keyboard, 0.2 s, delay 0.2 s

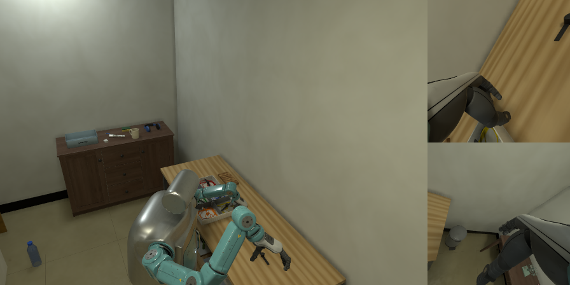R 223 868 751, 0 100 0, 98 0 -22, 96, tips 15 -12 123, 21 106 124, 4 106 125. L 202 1312 1529, -20 98 10, -97 -18 -19, 20, tips 15 -23 124, 15 -71 126, 7 -44 73. Base. Camera 1406, 1 46 89, 100 -3 0

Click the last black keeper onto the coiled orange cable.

L> d20 s43 k5 e11 j1
